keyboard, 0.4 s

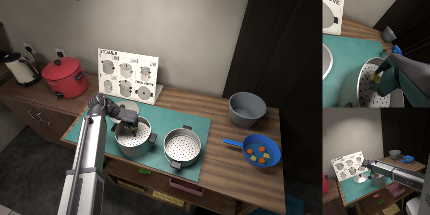R -198 767 528, 3 99 -13, 98 -1 18, 2, tips 15 31 122, 16 64 122, 7 33 70, -8 28 64, -17 31 56. Base. Camera 889, -5 77 64, 100 7 0

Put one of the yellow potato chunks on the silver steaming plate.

> a1 f16 thumb -2 -13 4 index -2 13 3 ring 0 0 1
